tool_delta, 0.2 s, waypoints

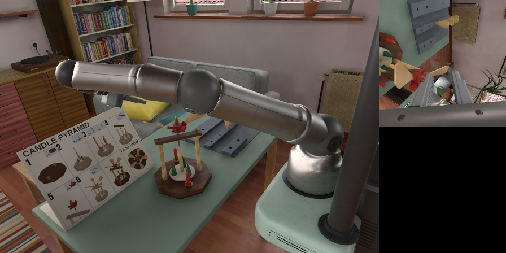R -173 312 793, 71 52 47, 30 -84 46, 28. Base. Camera 642, -4 48 88, 100 7 0

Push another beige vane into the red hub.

R500500500500500500500 B500448501
